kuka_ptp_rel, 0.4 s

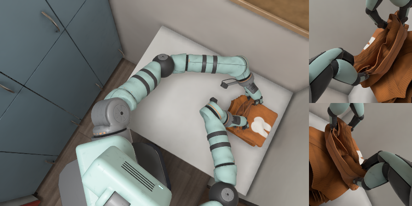R joints 93 -3 -85 59 77 -121 144, 545 104 98, 22 -25 -94, 90 -33 29, 4, tips 10 30 104, 18 46 105, 4 47 105. L joints 56 45 -35 68 116 -61 -40, 640 188 98, 22 -25 -94, -42 85 -32, 2, tips 16 -33 103, 18 -47 105, 4 -46 104. Torso joints 234. Base. Camera 163 56 1146, 6 22 -97, 96 -28 0

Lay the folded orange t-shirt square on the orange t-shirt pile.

R: PTP_REL {A1 -0.21, A2 0.36, A3 0.35, A4 0.27, A5 0.70, A6 2.82, A7 -0.49}
R: GRIP(0.0)
L: PTP_REL {A1 1.07, A2 0.57, A3 -2.00, A4 -0.36, A5 -1.03, A6 -1.75, A7 2.80}
L: GRIP(0.0)
